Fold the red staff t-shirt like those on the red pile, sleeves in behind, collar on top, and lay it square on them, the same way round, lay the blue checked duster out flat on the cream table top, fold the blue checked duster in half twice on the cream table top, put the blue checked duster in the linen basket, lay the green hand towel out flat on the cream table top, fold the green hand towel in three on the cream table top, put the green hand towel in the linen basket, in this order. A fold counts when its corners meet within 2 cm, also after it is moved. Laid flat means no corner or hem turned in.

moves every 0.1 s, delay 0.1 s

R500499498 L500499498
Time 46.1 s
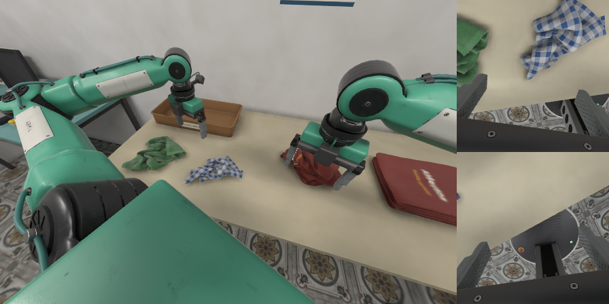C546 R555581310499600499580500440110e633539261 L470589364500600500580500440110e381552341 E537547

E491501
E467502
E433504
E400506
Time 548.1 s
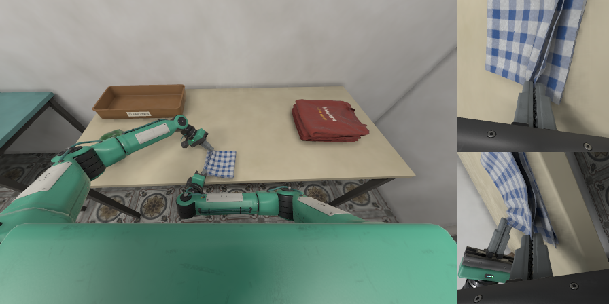C555 R474665340515547587474587458003e559639294 L482666373568571483429570510002e390602311 E500555

L500500499
hold
hold
R498499500500500499500 L499498500
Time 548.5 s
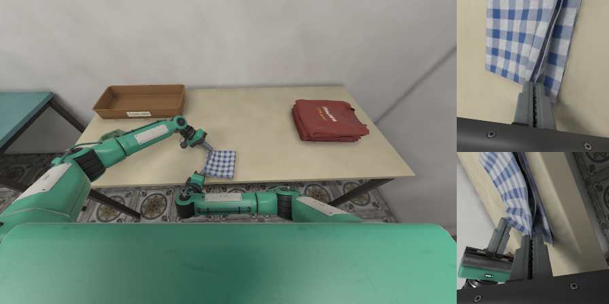C555 R473665340515547587475587457003e558639294 L482667373569571482430571510002e390602311 E500555

R496499500500499498500 L498497501
R497499500
hold
R501499499 L501499499
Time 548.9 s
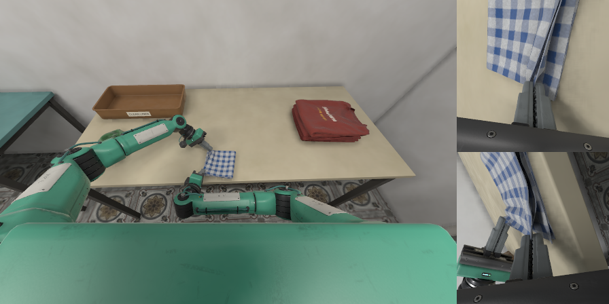C555 R472665340515547587477587457003e557638294 L481666373569571482430571510002e390602311 E500555

hold
R501499499500500500511 L501499499500500500512
hold
hold
hold
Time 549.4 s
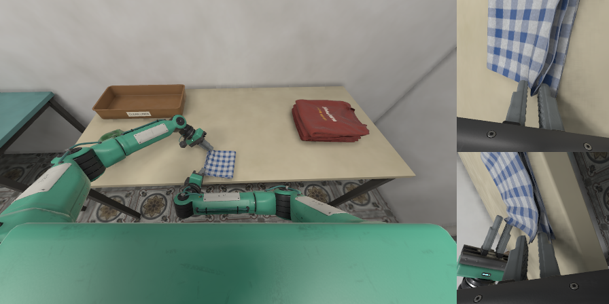C555 R472665340515547587477587457014e557638294 L481666373569570482430571510014e390602311 E500555

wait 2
R500498497 L498497499
R500496494 L496495500e498495502
R499495491 L494493501
R499494489 L493492501
R499494488 L493492501
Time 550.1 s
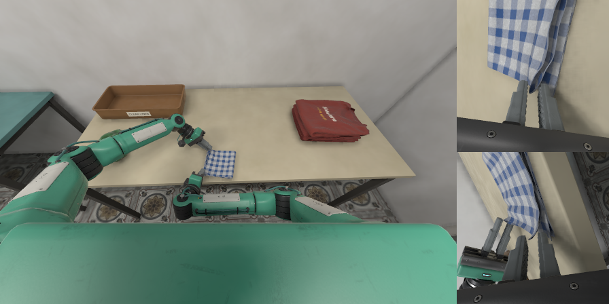C555 R472664339515547587477587457014e557639294 L479665374569571482430571510014e388600311 E500555

R499494489 L493492501
R499494490 L493492501
R499494490 L494492500
R499495492 L496493500
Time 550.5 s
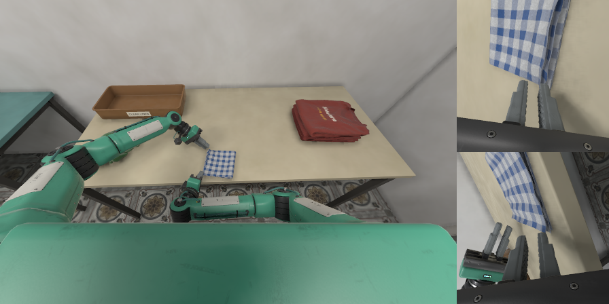C555 R471662334515547587477587457014e556639293 L476662375569570482430571510014e386599310 E500555

R500496494 L497495500
hold
R501499498
hold
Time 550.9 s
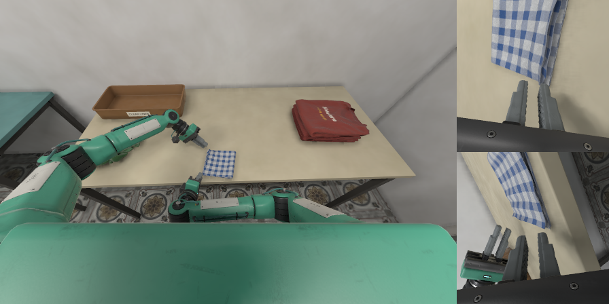C555 R471661332515547587477587457014e555639292 L474660375569570482430571510014e385598310 E500555

hold
R501498499503501502500 L503499499
R503497498506502505500 L507499498
R504496498509502507500 L510499498
R505495497511503508500 L513500498
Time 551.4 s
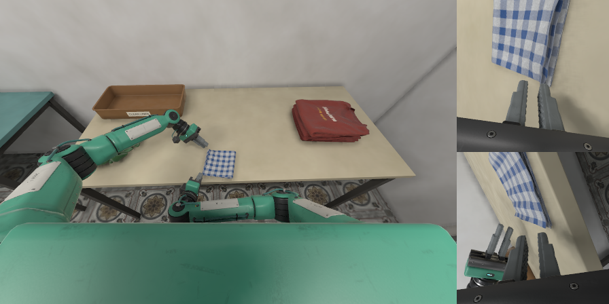C555 R471660332515544589473588461014e556640292 L475660375569570482430571510014e386598310 E500555

R506495497511504509500 L514500498
R506495497511504510500 L513500497
R507496498507503511500 L512501498
R507498498503502513500 L512504499e508501505
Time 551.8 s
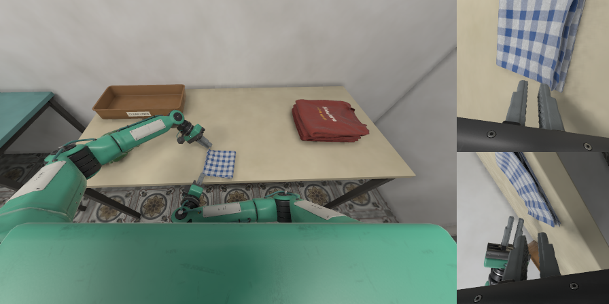C555 R473658331515531594460589477014e557641290 L480660374569570482430571510014e388599312 E500555

R508498499501502515500 L508507499
R508498499500503516500 L502509499
R507498500499504516500 L496508499
R506498499499504515500 L491505500
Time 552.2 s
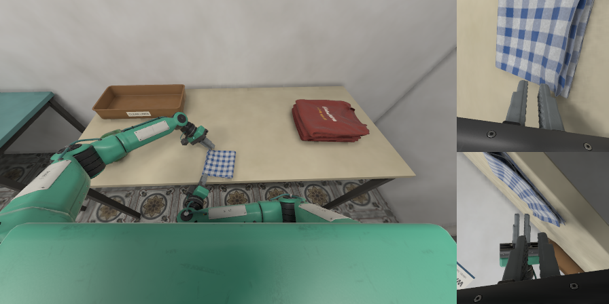C555 R476658331512532594441578481014e562643288 L483664374569571482430571510014e390600313 E500555

R507498500500504514500 L489502500
R507498500500504515500 L491499500
R506498500499504514500 L495494500
R506498500499503513500 L497491500
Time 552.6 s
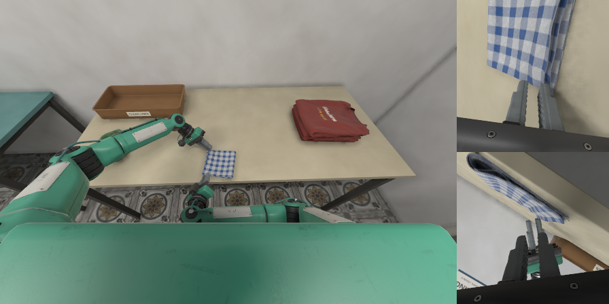C555 R478657331510536593424563484014e566645284 L479665375569570482430571510014e389601311 E500555

R505498500499503510500 L498491499
R504499500500502507500 L499493499
R502499499500501504500 L500495499
hold
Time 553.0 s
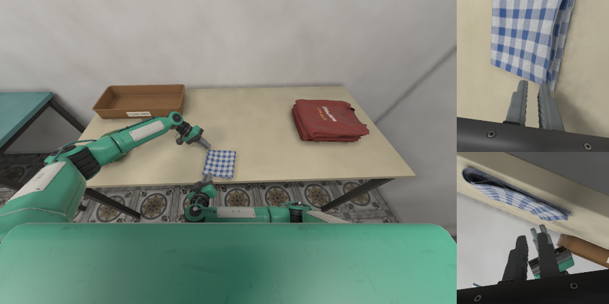C555 R480657331508539592414550486014e568646282 L478662375569571482430571510014e387600311 E500555

hold
hold
R503499500500502504500 L501498498500497500500
R505499501499504508500 L501497497500494500500
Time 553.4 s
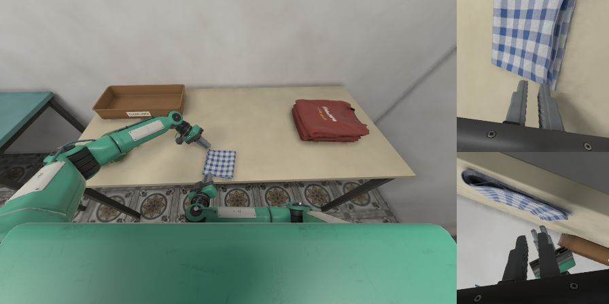C555 R480657331508539592413548487014e569646281 L478662375569570483430571509014e387599311 E500555

R507499501498505512500 L500496496500491500500
R508500501498506515500 L500495495501489500500e487495492
R509500501498507516500 L500496494501488501500
R509499501498507517500 L500495494501489501500
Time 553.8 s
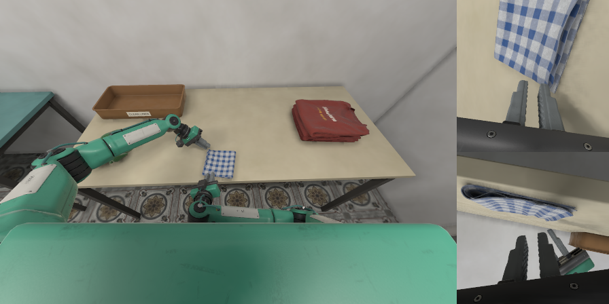C555 R483657332508543590405531493014e571647278 L477661373570571493429571500014e383599308 E500555

R509499501497507517500 L500496494501489500500
R509499502497507516500 L500496495500488500500
R508500501498507516500 L500496494500488500500
R508499501498507516500 L499495494501488500500
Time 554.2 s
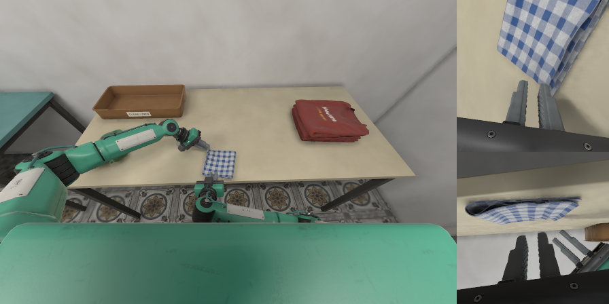C555 R486657333506549587400506503014e574649273 L477659371570571506430570487014e377597304 E500555

R509499501498507516500 L500495494501488500500
R509499502498507516500 L499495495501488501500
R508499502497507517500 L499496495500489501500e492491497
R508499502497507517500 L499496495500489500500
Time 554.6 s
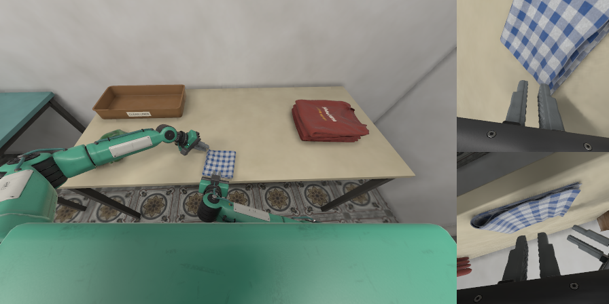C555 R490657335502553585403482514014e576650268 L476657369567571519433570476014e372594300 E500555

R508499501498507516500 L500495494501488500500
R508499501498507516500 L499495493501488501500
R507499502498508516500 L500497492500488501500
R507500503497509515500 L501499491500488500500
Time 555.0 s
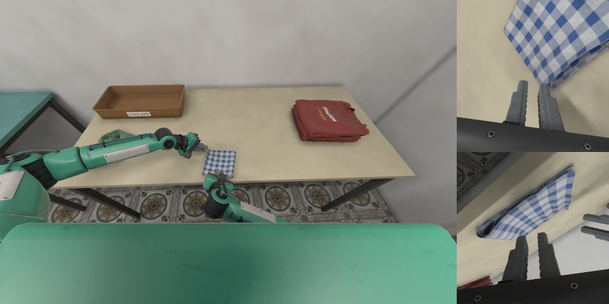C555 R493657336498557582412460525014e579652263 L476656367563572531438570465014e369592298 E500555

R506501504496510514500 L501501489501487500500
R505501504496510514500 L500501487501487500500
R505500504497511514500 L501501486501487500500
R505501503497511514500 L501502486501487501500
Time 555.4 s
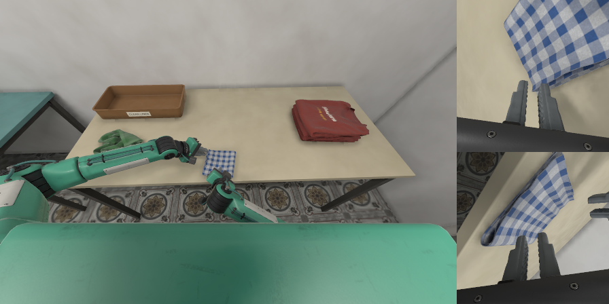C555 R495658338497561579427444540014e578653258 L476656362556571542445570454014e367597293 E500555

R505501503497511514500 L501502486501487501500
R506501504496510514500 L501502487500487500500
R505500504496510514500 L501502487501487500500
R505500504496511514500 L501502487501487501500
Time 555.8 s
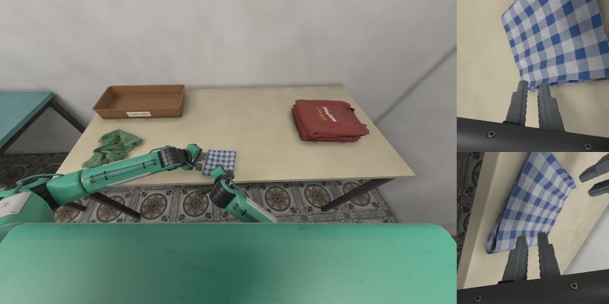C555 R497658340497565576448434554014e575654253 L476658357546571553455570445014e368605286 E500555

R505501504496511514500 L501502486501487501500
R505501504497511513500 L501502485501487500500
R504501504497511513500 L500502486501487500500
R504501504497510514500 L500502486500487500500
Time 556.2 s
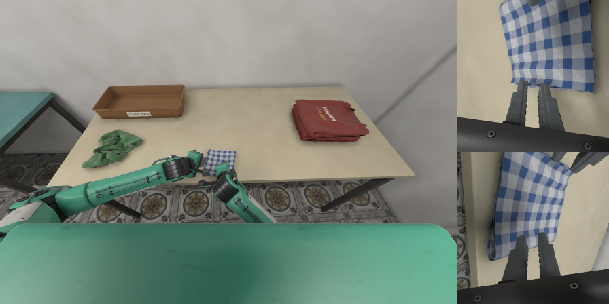C555 R499659342495568573472429565014e570655249 L475659351535571561466571438014e371613281 E500555

R504503503497509512500 L500505488500489501500
R504507502497507509500 L501508490501491501500
R502510501499504505500 L501511494
R502511500500501502500 L500512497500498500500
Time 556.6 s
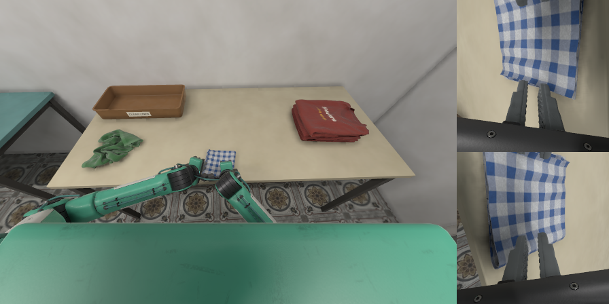C555 R500662344493571570492429570014e567655245 L475662347525570566476571434014e375620277 E500555

R501507499
L501502499
R501500499
L501499499
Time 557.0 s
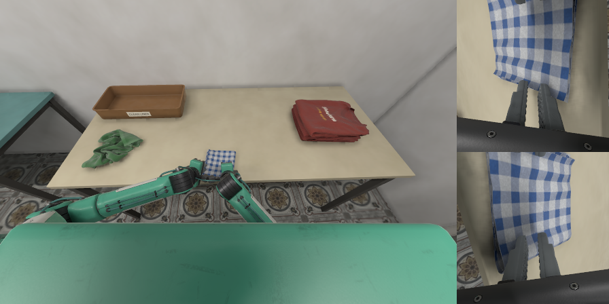C555 R500664344492571570492429570014e568655244 L475665347524571566476571433014e376622275 E500555

hold
R500500499 L501500499
R500501499 L502501499
R500503499 L503503499
R500504499 L503504499
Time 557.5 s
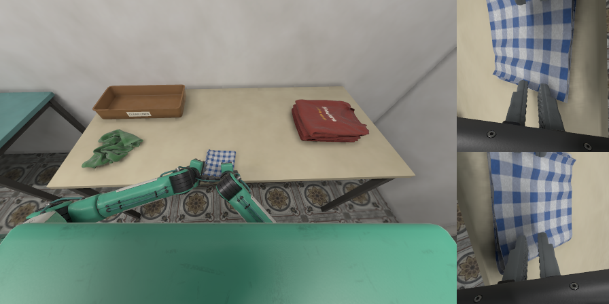C555 R500665344492571570492429570014e568655244 L475665347524571566476571433014e376622275 E500555

R500504499 L502504498
R500504499 L502503498
R500503499 L502503499
R501502499 L502502499
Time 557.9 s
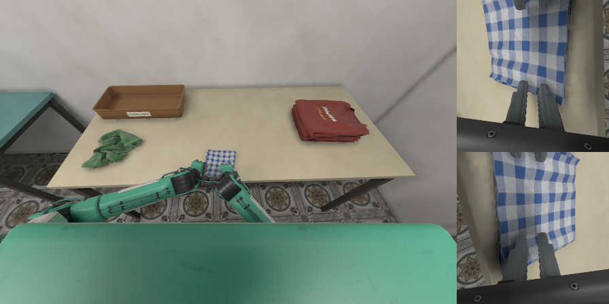C555 R500667344492571570492429570014e568655243 L476667346524571567476571434014e377623275 E500555

R501501500
hold
hold
R500500498 L501502497
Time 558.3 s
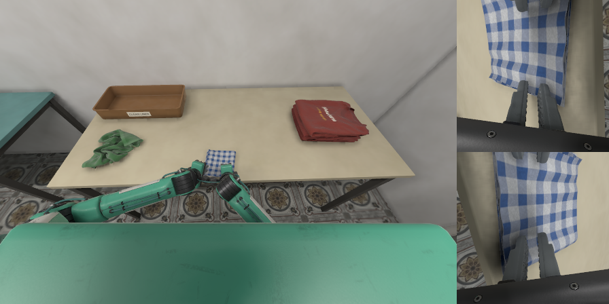C554 R500668344492571570492429570013e568655244 L476667347524570567476571434013e377623275 E500555

R500500497500499500500 L501502495500499500500
R500500495500498500500 L501501493500498500500
R501500494500497500500 L500501491499497501500
R501500493500497500500 L500502490499497501500
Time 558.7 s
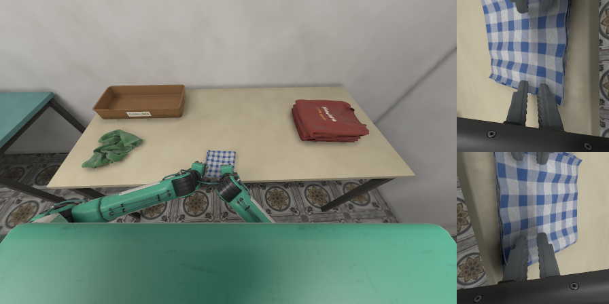C554 R499667343491570570491429570013e569655243 L476667345523570568477571434013e377624274 E500555

R501500494500497500500 L500502490500497500500
R500500494500497500500 L500501490500497500500
R500500493499497500500 L500501490499497500500
R500500493499497500500 L500502491499497500500
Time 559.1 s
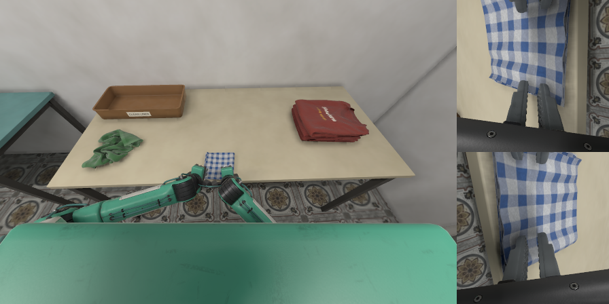C554 R499667340488570570488429569013e572655242 L476667341520570569480571433013e378626272 E500555

R501501494500497500500 L500502491499497500500
R501501494500497500500 L501501490499497501500
R500500493500497500500 L501501490500497501500
R500500493500497500500 L500502490500497500500
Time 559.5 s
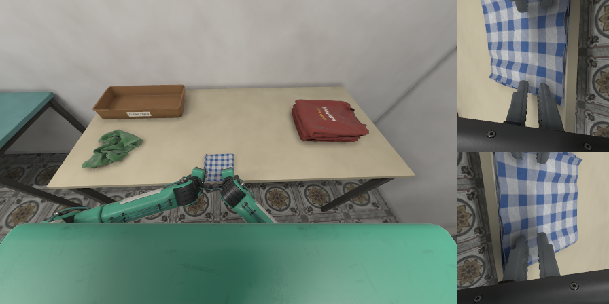C554 R499668338485570569485429569013e574655241 L476667338517570569483571432013e379628270 E500555

R500500493500497500500 L499502490499497500500
R500500494499497500500 L500502490499497500500
R500501495499497500500 L500502492499497500500
R501501496500498500500 L500502493
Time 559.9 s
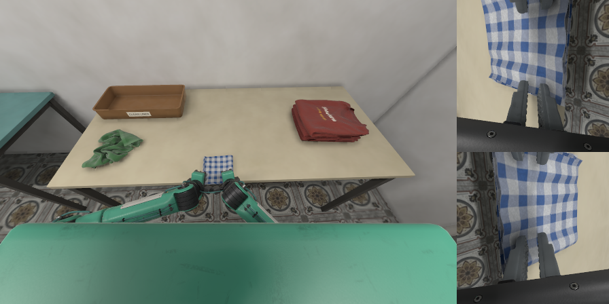C554 R499667336482571568482429568013e577654240 L476667335514570570487571431013e380629267 E500555

R501500496500498500500 L500502494500498501500
hold
hold
L500501498499500500500
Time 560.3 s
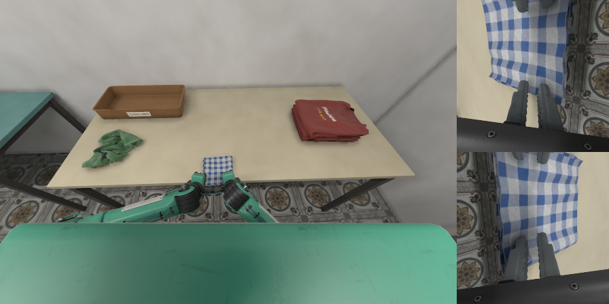C554 R499668335480571568480429568013e579654240 L476667333512570570488571431013e381630266 E500555

hold
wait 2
R500495499 L501497499e499498505
R500490499 L501492499
R500487500 L500488499
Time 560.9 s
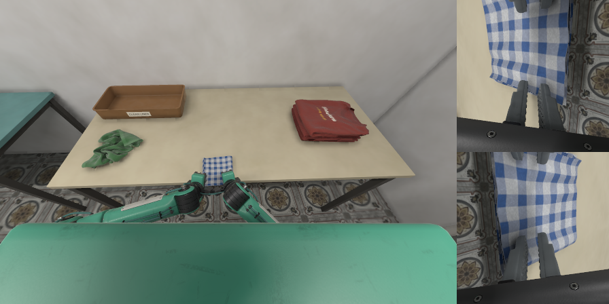C554 R499666334480571568480429568014e578654240 L476666333512570570488571431014e381630267 E500555

R501487499 L500488499
R501491499 L501492499
hold
hold
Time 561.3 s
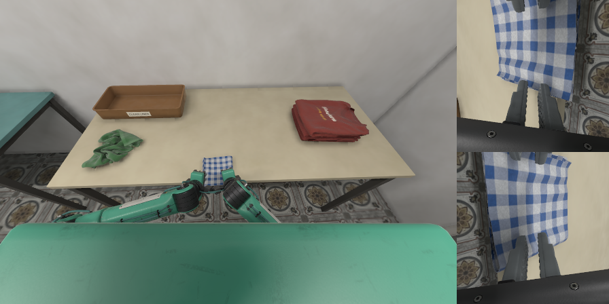C554 R499662335480571568480429568014e577654241 L476662333512571570488571430014e380629268 E500555

L500499500
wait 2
R502498494503500501521 L500498494503500500520
R503497489506500502500 L499497488506500499500
R505497483510500503500 L499497482510500498500
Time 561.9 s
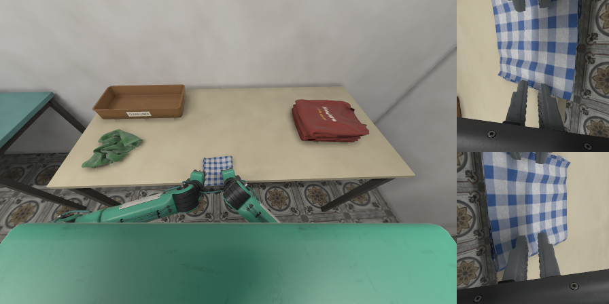C555 R499662334480570569481428567019e578654240 L476662332512569571488572432014e380629267 E500555

R506499480512500504500 L498499479512500498500
R506504479513500504500 L497504479513500498500
R505508481513500504500 L497508481513500498500
R504511484513500503500 L497511484514500498500
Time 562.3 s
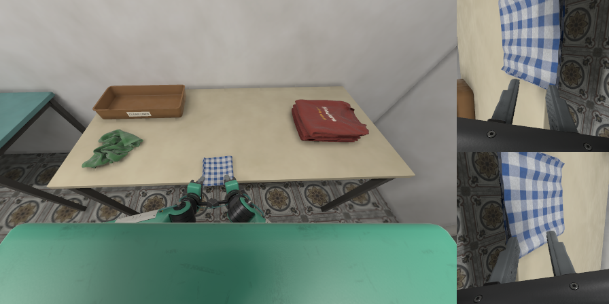C554 R501662327477557579485418554035e586652228 L474662325514557581490582444034e377630257 E500555

R504511487514500504500 L497512486514500497500
R503511490514500504500 L498512490514500498500
R502511494512500503500 L499510495513500498500
R501509498510500503500 L500508498510501498500
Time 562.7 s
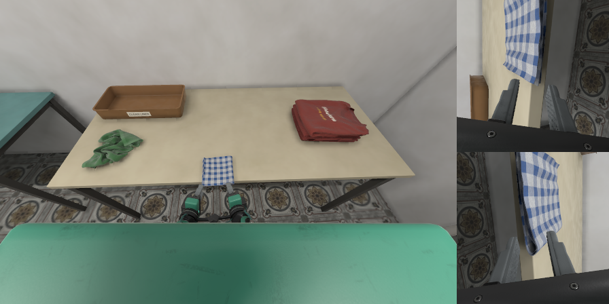C554 R503667321475538589490408537035e590649215 L473668319515538591493592462034e376630248 E500555

R501507501507500502500 L500507500507501499500
R500504501504500501500 L500504501504500500500
hold
hold
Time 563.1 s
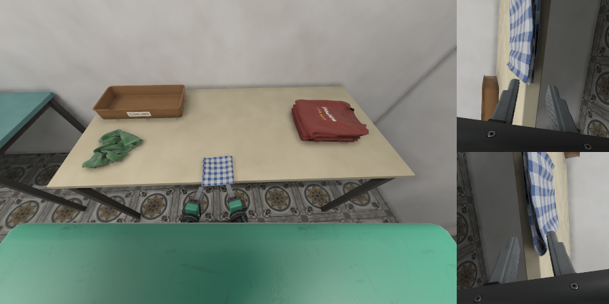C554 R503670321474528592492404527035e589648211 L473671319517528595495596473034e377631245 E500555

hold
R500500501 L501499502
R499500503501500500500 L501500504501500500500
R497500506 L501501507
